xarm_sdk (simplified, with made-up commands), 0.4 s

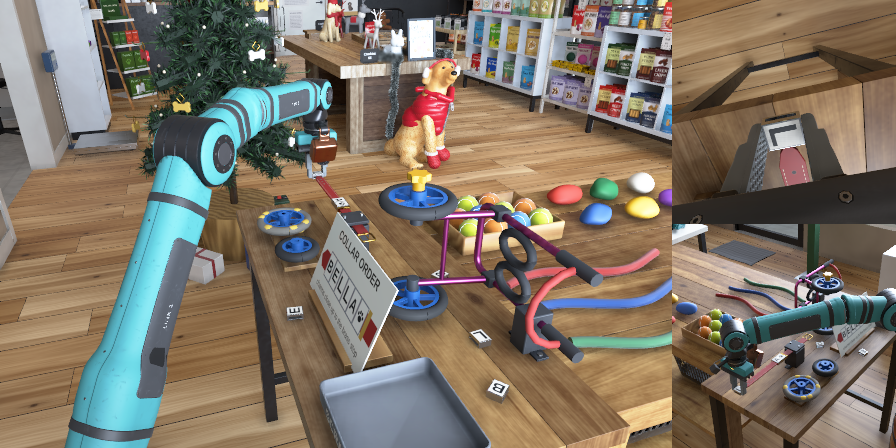R 497 822 84, 0 0 -100, 98 17 0, 31. Camera 378 -570 598, 11 89 -44, 99 -13 -1
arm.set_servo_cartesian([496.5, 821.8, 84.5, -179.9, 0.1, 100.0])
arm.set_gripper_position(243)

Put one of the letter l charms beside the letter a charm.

arm.set_servo_cartesian([497.8, 814.5, 84.8, -179.9, 0.1, 100.0])
arm.set_gripper_position(0)
